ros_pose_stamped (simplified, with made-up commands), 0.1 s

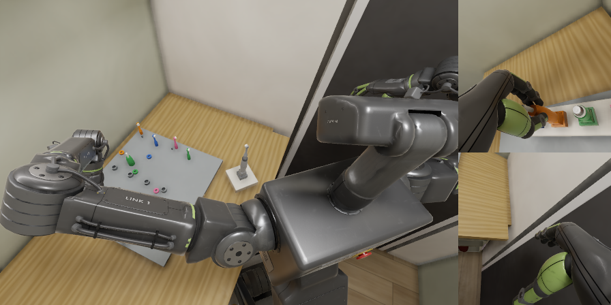R 285 -318 350, 0 0 -100, 96 29 0, 96, tips 15 -12 123, 21 106 124, 4 106 125, -13 107 122, -28 104 102. L 300 557 155, 0 0 -100, 91 -42 0, 11, tips 20 -33 124, 23 -58 125, 5 -60 125, -10 -43 56, -22 -41 51. Base. Camera -83 285 848, 54 -22 -81, -31 -95 5
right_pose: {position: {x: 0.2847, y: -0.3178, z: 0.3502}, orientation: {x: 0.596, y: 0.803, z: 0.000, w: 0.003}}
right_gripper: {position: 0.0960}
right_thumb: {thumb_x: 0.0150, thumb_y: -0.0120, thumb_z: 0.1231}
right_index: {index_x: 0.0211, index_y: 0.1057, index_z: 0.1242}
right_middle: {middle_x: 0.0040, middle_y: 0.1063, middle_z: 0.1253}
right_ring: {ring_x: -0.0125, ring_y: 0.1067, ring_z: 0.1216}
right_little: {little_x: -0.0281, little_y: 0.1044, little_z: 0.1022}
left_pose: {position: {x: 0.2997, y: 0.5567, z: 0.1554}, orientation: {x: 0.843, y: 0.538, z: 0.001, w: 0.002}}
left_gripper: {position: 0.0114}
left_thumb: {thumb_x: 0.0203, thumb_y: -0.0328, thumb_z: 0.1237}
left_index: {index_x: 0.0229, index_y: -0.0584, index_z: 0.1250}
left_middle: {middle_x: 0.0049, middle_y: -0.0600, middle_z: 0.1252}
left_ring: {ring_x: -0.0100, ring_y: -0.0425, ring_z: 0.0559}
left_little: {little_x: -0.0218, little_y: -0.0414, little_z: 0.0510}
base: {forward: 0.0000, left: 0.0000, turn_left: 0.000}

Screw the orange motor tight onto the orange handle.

right_pose: {position: {x: 0.2847, y: -0.3181, z: 0.3501}, orientation: {x: 0.596, y: 0.803, z: 0.000, w: 0.003}}
left_pose: {position: {x: 0.3001, y: 0.5568, z: 0.1548}, orientation: {x: 0.832, y: 0.554, z: 0.003, w: 0.002}}
left_gripper: {position: 0.0000}
left_thumb: {thumb_x: 0.0127, thumb_y: -0.0535, thumb_z: 0.1158}
left_index: {index_x: 0.0212, index_y: -0.0479, index_z: 0.1214}
left_middle: {middle_x: 0.0054, middle_y: -0.0492, middle_z: 0.1201}
left_ring: {ring_x: -0.0102, ring_y: -0.0423, ring_z: 0.0560}
left_little: {little_x: -0.0210, little_y: -0.0406, little_z: 0.0517}
